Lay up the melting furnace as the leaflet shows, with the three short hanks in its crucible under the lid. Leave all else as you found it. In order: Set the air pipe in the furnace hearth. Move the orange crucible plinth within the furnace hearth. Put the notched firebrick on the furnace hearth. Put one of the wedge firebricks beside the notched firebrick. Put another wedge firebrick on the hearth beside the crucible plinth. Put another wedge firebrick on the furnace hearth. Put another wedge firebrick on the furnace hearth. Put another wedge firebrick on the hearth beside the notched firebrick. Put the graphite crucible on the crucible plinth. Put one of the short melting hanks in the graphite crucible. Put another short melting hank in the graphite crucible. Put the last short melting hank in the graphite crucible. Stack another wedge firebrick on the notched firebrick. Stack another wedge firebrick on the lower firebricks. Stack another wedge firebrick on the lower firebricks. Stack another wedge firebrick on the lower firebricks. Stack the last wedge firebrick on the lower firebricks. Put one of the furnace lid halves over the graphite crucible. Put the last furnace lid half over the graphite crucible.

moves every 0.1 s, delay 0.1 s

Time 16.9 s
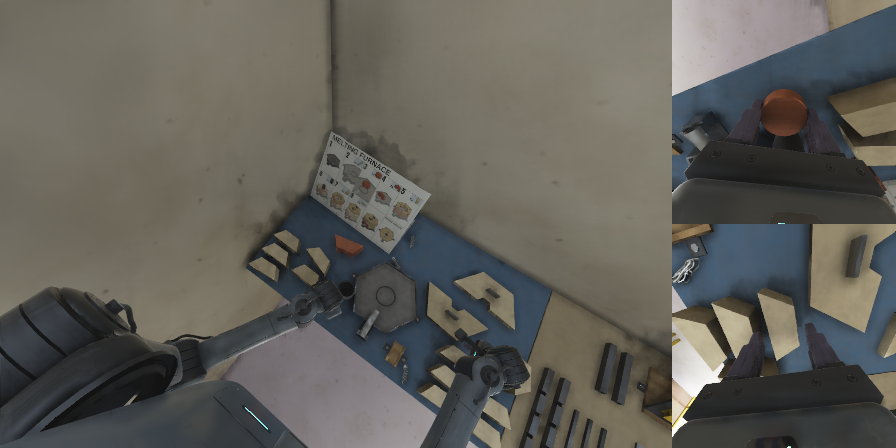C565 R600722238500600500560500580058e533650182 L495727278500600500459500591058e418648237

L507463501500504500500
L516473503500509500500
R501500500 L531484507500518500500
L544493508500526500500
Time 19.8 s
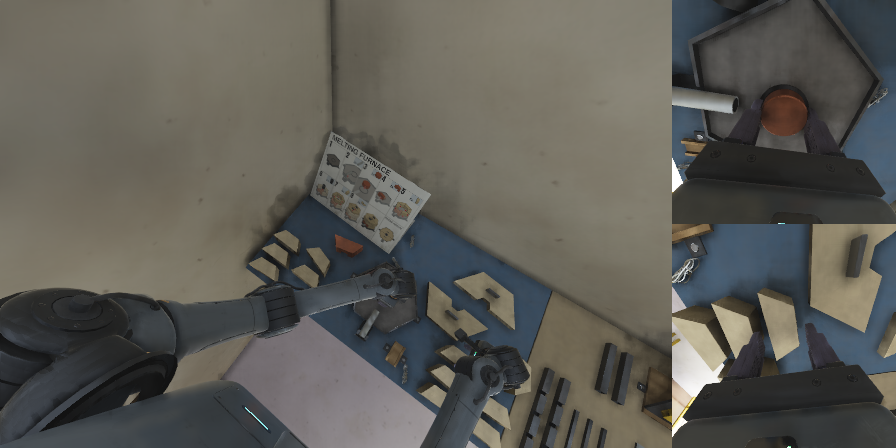C565 R600722238500600500560500580058e533650182 L546733287497600502558500581058e468641265

hold
hold
L500500500500500500500
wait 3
L500500500500500500512
L500501500
L500502499501500500500
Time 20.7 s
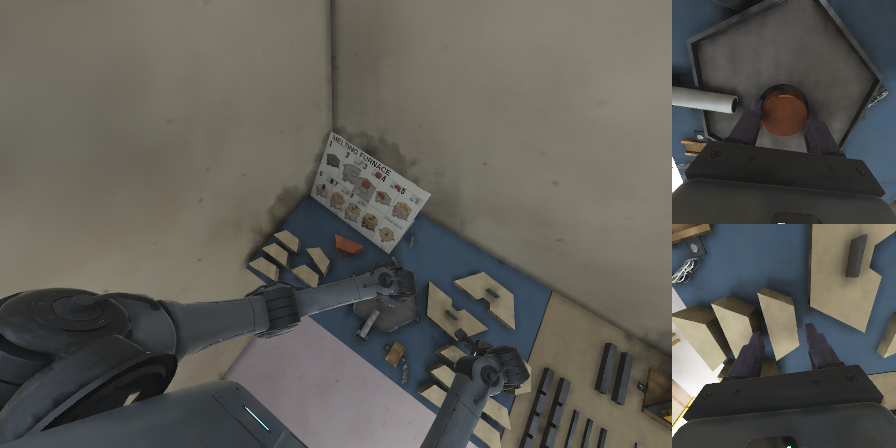C565 R600722238500600500560500580058e533650182 L546733287498600501558500581058e468641265

hold
hold
hold
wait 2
L500498500
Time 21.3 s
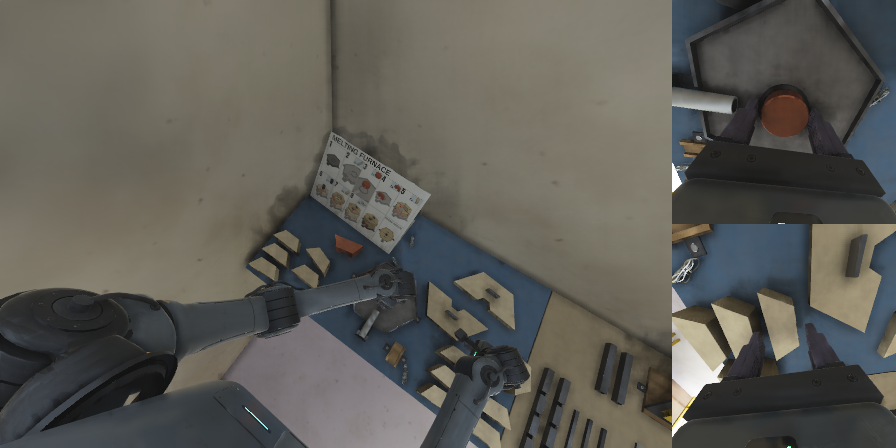C565 R600722238500600500560500580058e533650182 L546734287498600502558500581070e468641265

L499494501
L499488501500499501500
L498479502500495501500
L496474505500489500500
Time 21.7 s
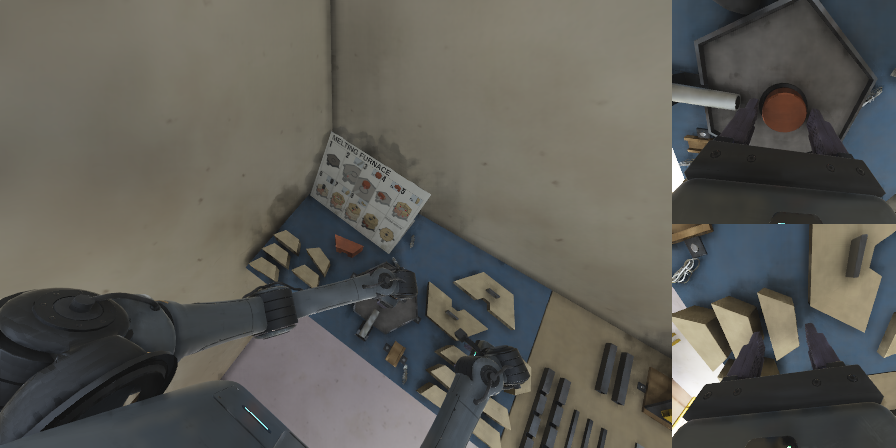C565 R600722238500600500560500580058e533650182 L546728287497600502556500583070e466642264

L492477510500479500500
L488484515499470500488
L487492517499464499500
L486498519500461500500
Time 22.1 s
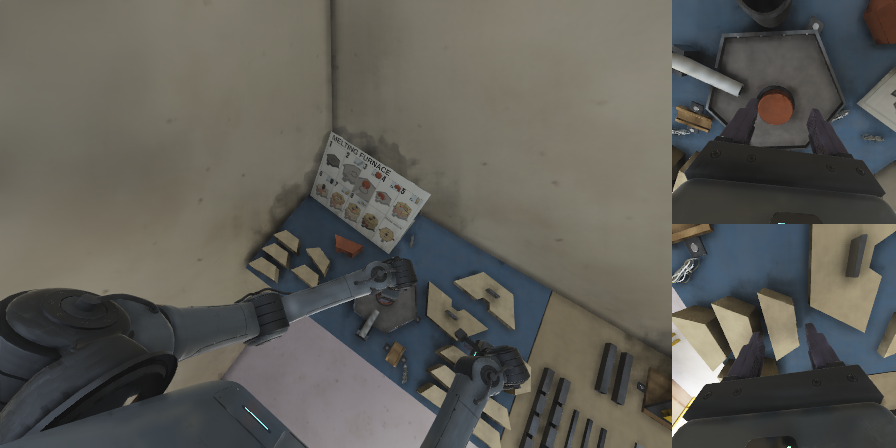C565 R600722238500600500560500580058e533650182 L541721293498600500516500599069e461645261

L485501519500460500500
L486500520500460500500
L485500519501460500500
L486500519501460500500
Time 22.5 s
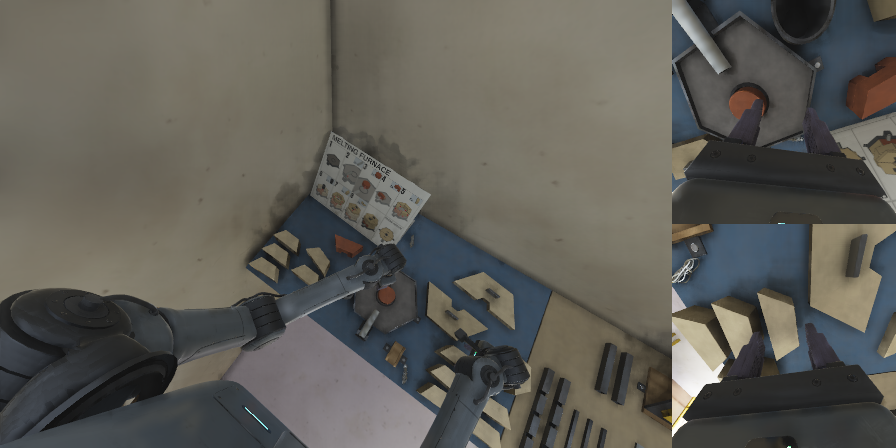C565 R600722238500600500560500580058e533650182 L535721302498600499456500590058e459646259

L486500519500460500500
L486500520500460500500
L486500520501460500500
L486500520501460500500
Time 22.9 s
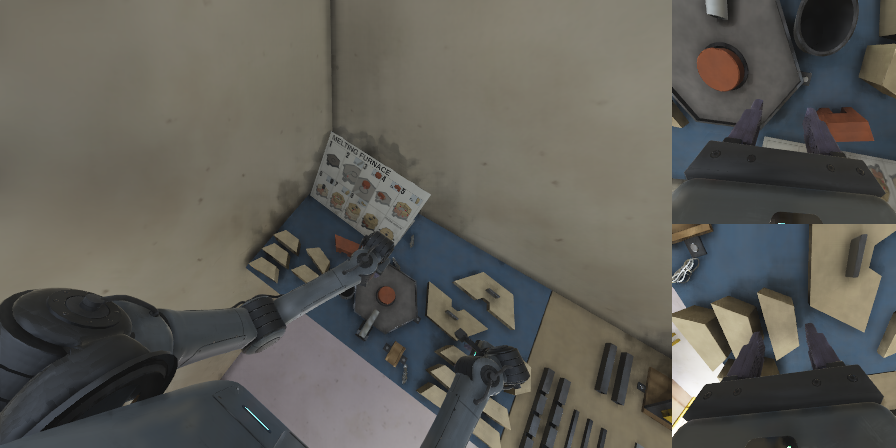C565 R600722238500600500560500580058e533650182 L528721310499600498411500546058e460646258

L486500520501461500500
L486500520501461500500
L485500519500460500500
L485500519500460501500e505497505
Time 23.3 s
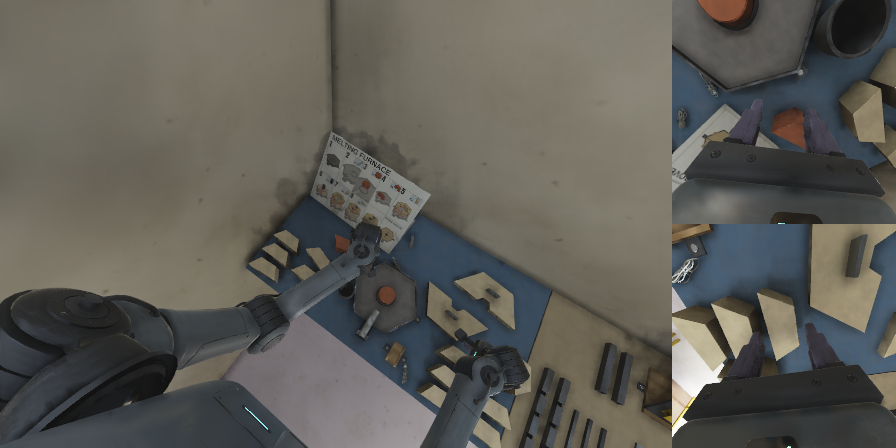C565 R600722238500600500560500580058e533650182 L522721319501600499401501486058e462645259

L485500520501460501500e502498507
L486500521501461501500e503498507
L486500520500461500500e506496508
L487500518500462500500e505496507
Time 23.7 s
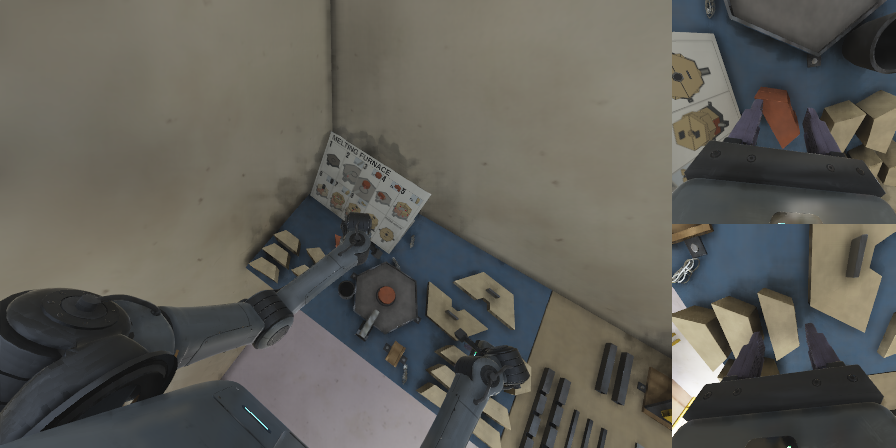C565 R600722238500600500560500580058e533650182 L516721328501600499427500432058e464643262

L488501515500468501500e505496507
L491502512501476501500
L495502507501486500500
L498502503500494500500
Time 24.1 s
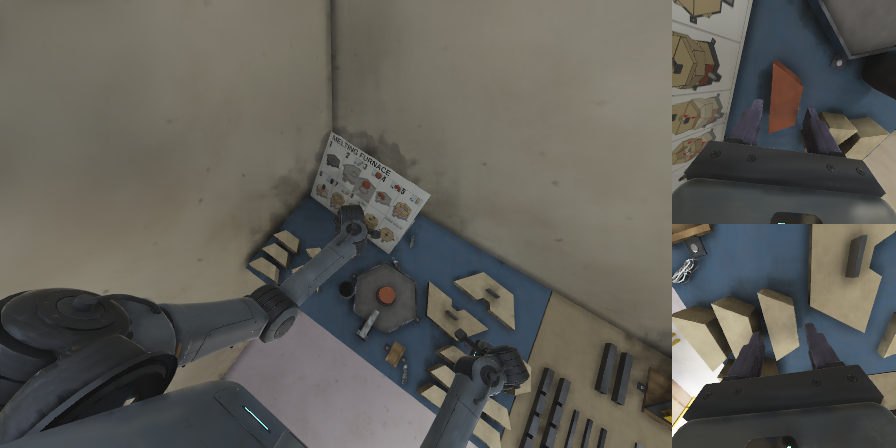C565 R600722238500600500560500580058e533650182 L512722333500600500458500409058e467642264

hold
L500500501500499500500
hold
hold
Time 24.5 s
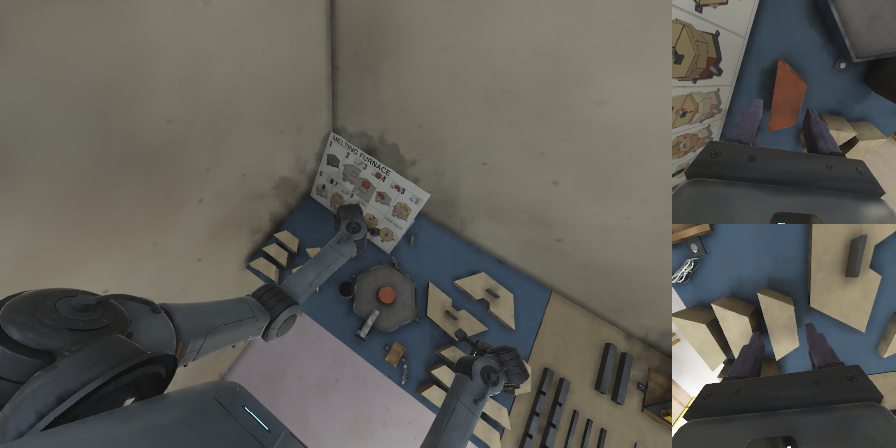C565 R600722238500600500560500580058e533650182 L511722334500600500460500408058e467642265

hold
L500508498e498502499
L500516496e497502498
L499520497e497501500
L499519500e499500503
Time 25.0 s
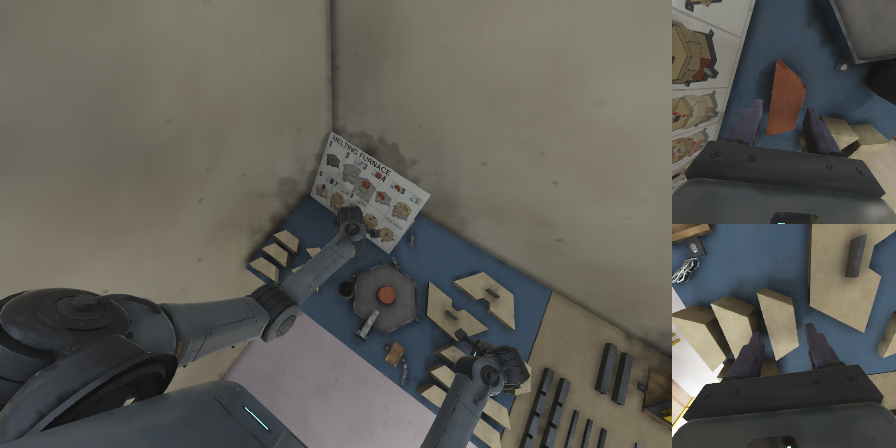C565 R600722238500600500560500580058e533650182 L511726333500600500460500408058e466642265

L500514500e500499503
L501509499
hold
hold
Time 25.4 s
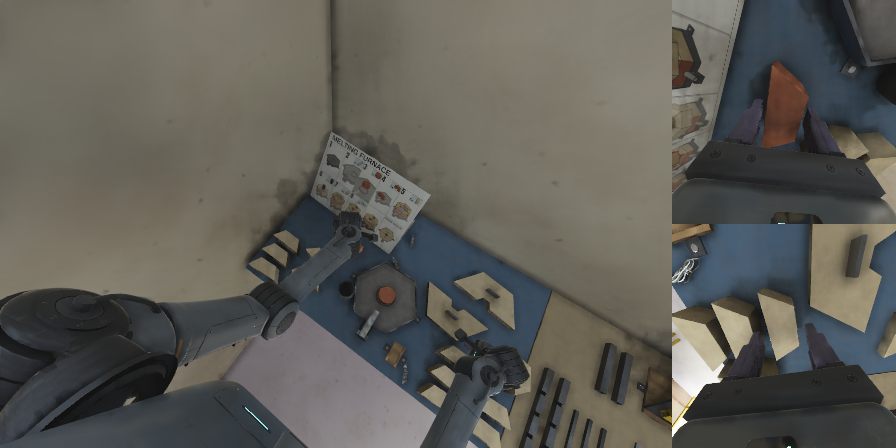C565 R600722238500600500560500580058e533650182 L511732333500600500460500408058e466642266

hold
L500500500500500500475
L500501500
hold
hold
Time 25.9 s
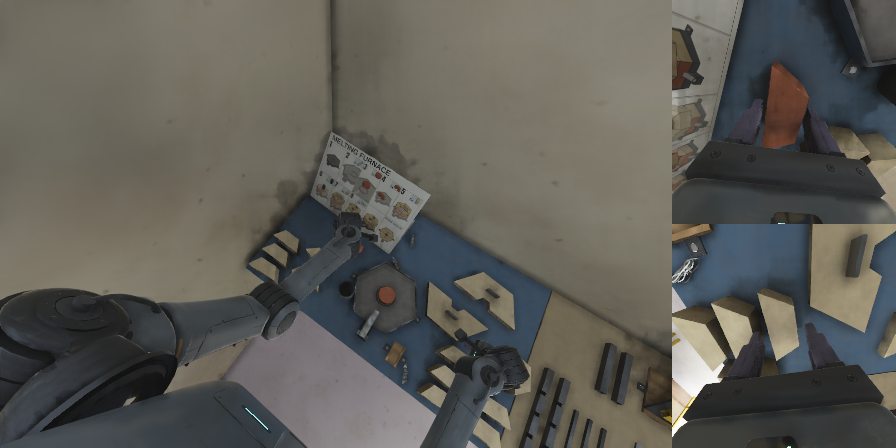C565 R600722238500600500560500580058e533650182 L511732333500600500460500408056e466642266

hold
hold
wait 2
L500497500
L500493499500502500500
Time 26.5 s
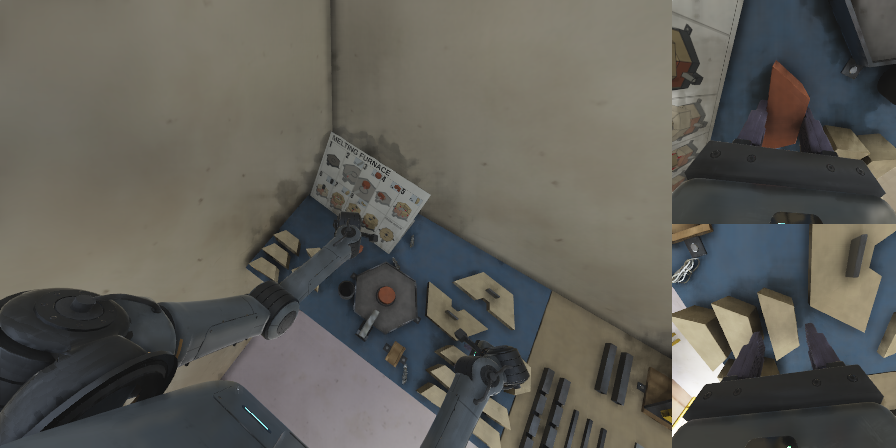C565 R600722238500600500560500580058e533650182 L511732333500600500460500408045e466642265

L502481497500508500500
L504470493501514500500
L506460486501523500500
L507457479500532500500
